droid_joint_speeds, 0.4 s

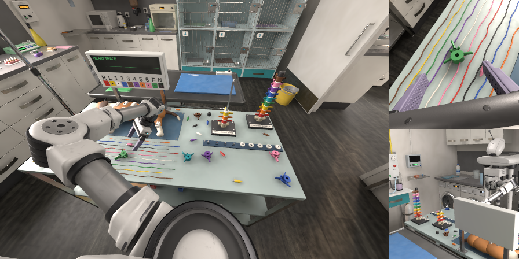R joints -69 106 114 94 98 105 -149, 626 362 84, -44 56 -71, 79 61 0, 93. Torso joints 632. Base. Camera 250 8 604, 69 7 -72, 10 -100 0

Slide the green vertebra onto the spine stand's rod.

[-0.05, -0.15, 0.12, -0.25, 0.02, -0.06, -0.03, 0.16, 0.000, 0.000, 0.000, 0.000]
